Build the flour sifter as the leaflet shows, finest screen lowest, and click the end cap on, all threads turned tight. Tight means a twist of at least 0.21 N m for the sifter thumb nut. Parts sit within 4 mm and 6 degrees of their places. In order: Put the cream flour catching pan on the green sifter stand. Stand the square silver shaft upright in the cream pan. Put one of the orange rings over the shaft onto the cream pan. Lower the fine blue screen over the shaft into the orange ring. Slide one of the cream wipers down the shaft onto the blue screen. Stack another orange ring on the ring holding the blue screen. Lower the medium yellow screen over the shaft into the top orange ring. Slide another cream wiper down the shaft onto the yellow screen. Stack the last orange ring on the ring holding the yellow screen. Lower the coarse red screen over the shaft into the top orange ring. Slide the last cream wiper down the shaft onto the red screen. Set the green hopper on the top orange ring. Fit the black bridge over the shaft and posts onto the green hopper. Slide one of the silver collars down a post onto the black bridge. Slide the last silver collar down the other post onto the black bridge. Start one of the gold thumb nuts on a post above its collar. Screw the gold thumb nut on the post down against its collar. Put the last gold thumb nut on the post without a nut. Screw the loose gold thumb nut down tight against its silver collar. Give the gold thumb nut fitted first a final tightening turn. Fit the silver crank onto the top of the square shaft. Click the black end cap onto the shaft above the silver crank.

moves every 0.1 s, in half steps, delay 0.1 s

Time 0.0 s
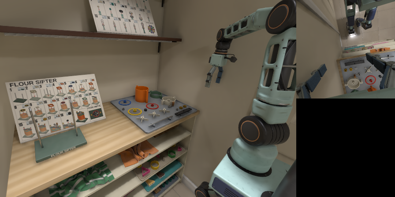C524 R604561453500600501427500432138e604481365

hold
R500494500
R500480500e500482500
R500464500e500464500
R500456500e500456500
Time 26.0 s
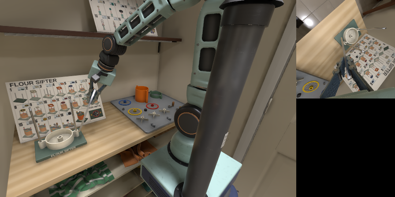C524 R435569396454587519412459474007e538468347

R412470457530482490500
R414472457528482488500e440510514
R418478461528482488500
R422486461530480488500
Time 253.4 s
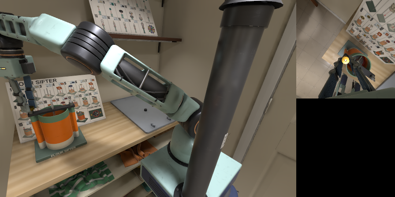C524 R386566370499600501498499600025e466509334

R500502502500408500500
R500502502500390500500
R500500500500390500500
R500500500500392500500e502496508
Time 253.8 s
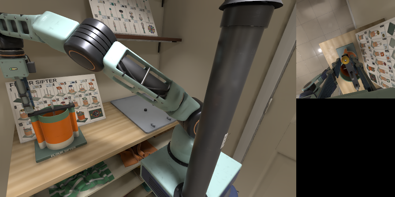C524 R387567371499600501430499571037e468507336

R500498500500390500500
R500500498500390500500
R500500500500392500500
R500500500500392500500
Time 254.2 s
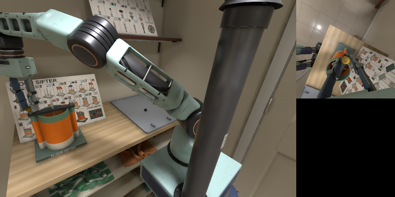C524 R387567370499600501400499507037e468506338

R500498500500392500500
R500500500500392500500e502494508
R500500500500390500500
R500500498500390500500
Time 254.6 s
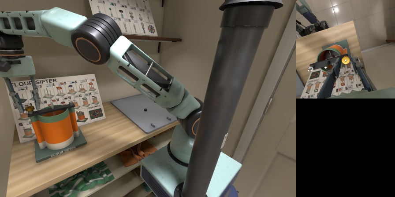C524 R386567370499600501434500424037e470503341

R500500500500390500500
R500500500500392500500
R500500500500390500500
R500500500500392500500e502496508
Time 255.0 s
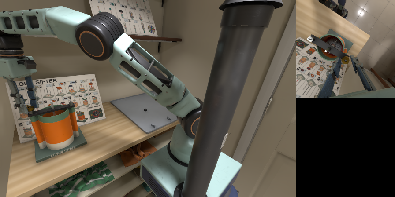C524 R386567371499600501501501400037e471502344

R500500500500392500500
R500500498500390500500
R500498500500408500463
R500500502500480500500
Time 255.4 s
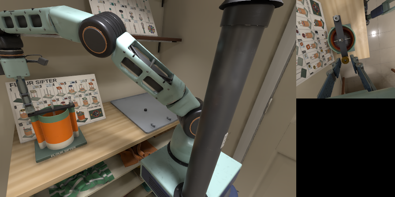C524 R386567371499600501578501438037e472501347

R500502500500560500500
R500502498500596500500
R500502500500602500500e494510482
R500502500500604500500
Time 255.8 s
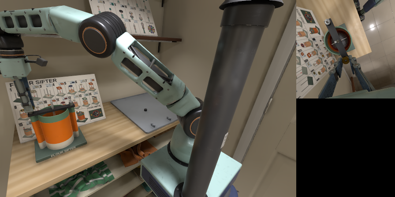C524 R387567371499600500540501408025e471501346

R500502500500602500500
R500502500500602500500
R500502500500602500500
R500502500500602500500
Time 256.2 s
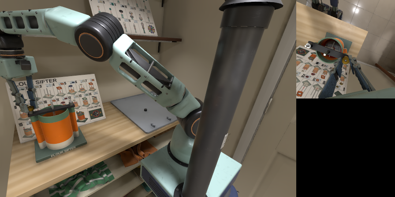C524 R387567371499600501464500407025e470502343

R500502500500604500500
R500502500500604500500e490510484
R500502502500602500500
R500502502500600500500
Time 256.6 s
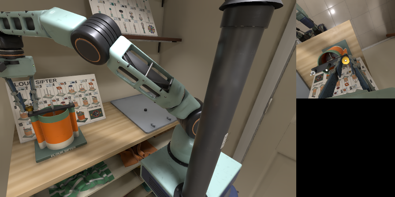C524 R386567370499600501405499467025e469504339

R500502502500602500500
R500502502500602500500
R500502502500602500500e490512488
R500502502500602500500
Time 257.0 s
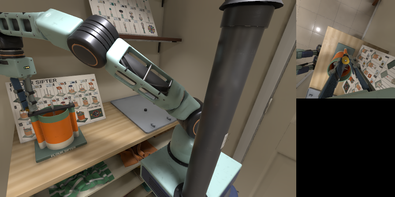C524 R386567370499600501410499543025e468506337

R500502502500602500500
R500502502500602498500
R500502502500596498500
R500502502500560500500
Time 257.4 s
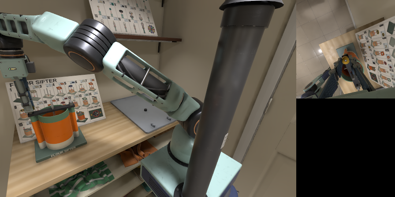C524 R386567370499600501463499593025e467508335

R500502502500522500500
hold
hold
hold
R500502502500500500513
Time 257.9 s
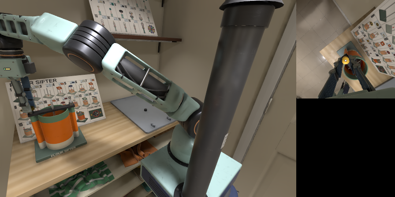C524 R386567370499600501472499596025e467509335

hold
hold
hold
hold
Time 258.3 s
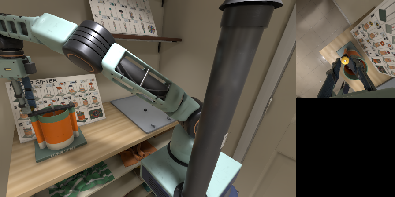C524 R386567371499600501473499596038e467509335

hold
R502472500
R508446504500498500500
R526444518500496500500e514480504
R546462530500494500500
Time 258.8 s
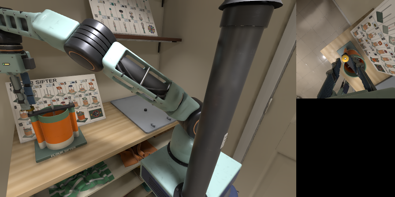C524 R388560371499600501472499596038e468506337

R568484545502492498500
R584504557504490498507
R590516559502490498500
R592520559502490496500
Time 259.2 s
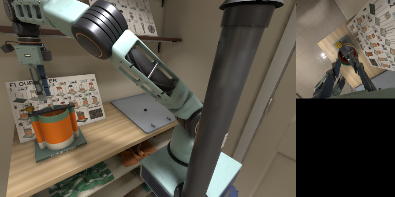C524 R401557380499600502467498594038e475498333

R592522561504490496500e540466492
R588522561504490498500e538470496
R590520559504490498500e536470502
R590520559504490496500
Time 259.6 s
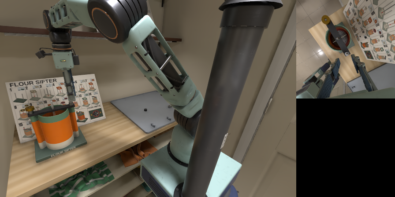C524 R421562393500600504460497591045e485489332

R590520561504490496500
R590520561502490496500
R590520561502490496500
R590522561504490496500
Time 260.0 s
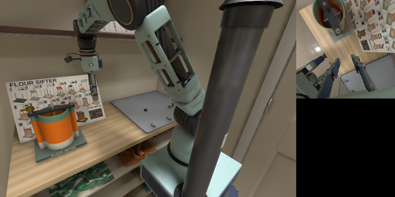C524 R443567408502600505452496587045e495481336

R590522559504490498500
R590520559502490498500e522486524
R588520559502490496500
R588520561504490496500
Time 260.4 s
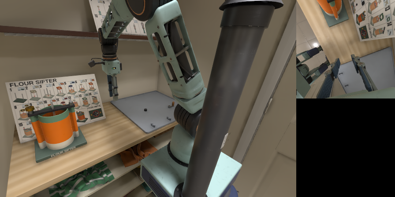C524 R463572421503600507445496583045e500478342

R588520559504490498500
R590522559502490498500
R590522561502490496500
R588520561504490496500
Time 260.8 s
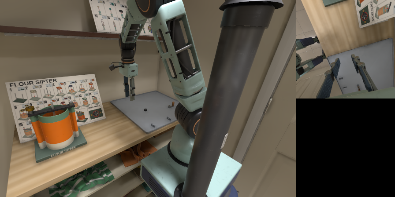C524 R483577434504600509439495579045e504476350

R588520559504490496500
R590520559504490496500
R590522561502490496500
R590520559502490498500
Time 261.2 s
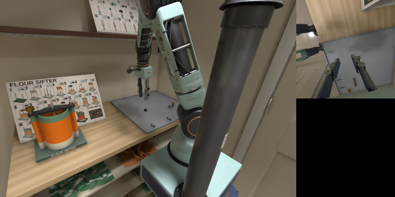C524 R503581447506599511432496574045e506476361

R590520561504490498500
R588520559504490496500
R590520561504490496500e500518562
R588520559502490498500
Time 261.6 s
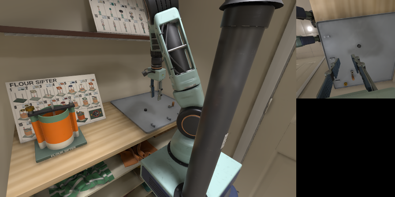C524 R523586460507599513427496568045e507479374

R590520559504490498500
R590522561504490496500
R590520561504490496500
R586520559502490496500
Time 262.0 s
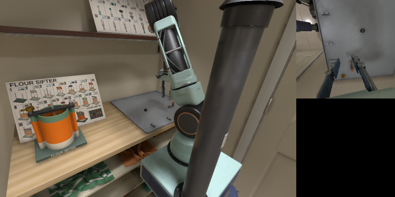C524 R543591473508599515422497562045e511485389

R588520559502490496500
R588522559504490496500
R590522559504490498500
R588524559504490498500e544540562
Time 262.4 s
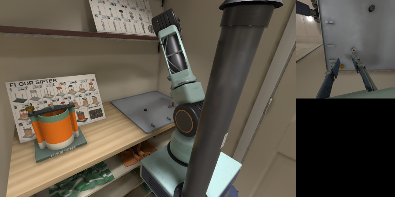C524 R562595485510598516417499556045e520492404

R584530557504490496500e542546560
R576538551504490496500
R550542534
R524540518502498498500
